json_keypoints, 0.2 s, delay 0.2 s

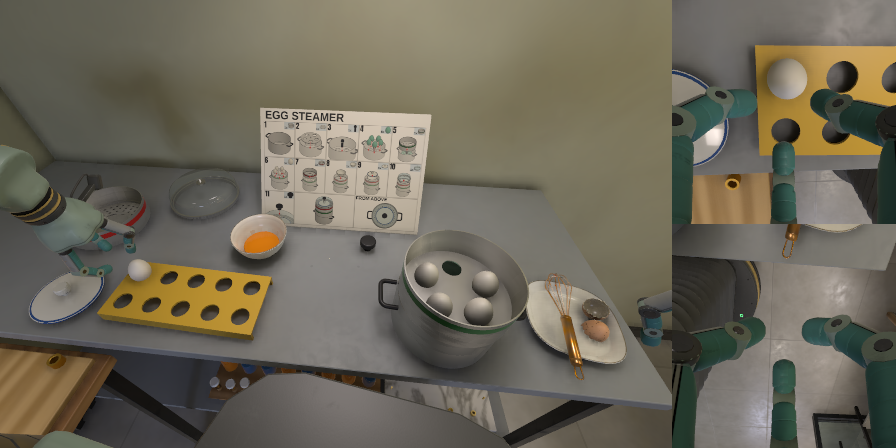R 349 -343 217, -1 0 -100, -31 -95 1, 30, tips 0 -23 146, 20 12 146, -20 12 146. L 365 543 119, 24 0 -97, 58 -80 14, 43, tips 0 30 147, 25 -15 147, -26 -15 146. Base. Head 14 44. Camera 103 21 571, 70 17 -70, 24 -97 0
{"right": {"points": [350.0, -342.7, 337.4, 356.9, -319.3, 217.3, 341.5, -367.2, 217.6], "thumb": [0.0, -23.5, 146.4], "index": [19.5, 11.8, 146.3], "middle": [-20.1, 11.6, 146.5]}, "left": {"points": [336.9, 542.2, 235.2, 383.7, 517.2, 123.0, 347.1, 568.2, 114.3], "thumb": [0.0, 29.5, 146.6], "index": [25.4, -15.4, 146.6], "middle": [-25.7, -15.2, 146.3]}, "base": [0.0, 0.0, 0.000], "head": [0.243, 0.769]}

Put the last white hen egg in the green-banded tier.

{"right": {"points": [349.6, -343.0, 337.5, 356.6, -319.4, 217.4, 341.1, -367.4, 217.7], "thumb": [0.0, -23.6, 146.1], "index": [19.6, 11.9, 146.2], "middle": [-20.0, 12.0, 146.8]}, "left": {"points": [344.4, 539.5, 216.9, 393.0, 512.4, 105.1, 352.8, 568.2, 95.6], "thumb": [0.0, 33.5, 146.6], "index": [28.4, -16.4, 146.6], "middle": [-28.7, -16.2, 146.3]}, "base": [0.0, -0.2, 0.000]}
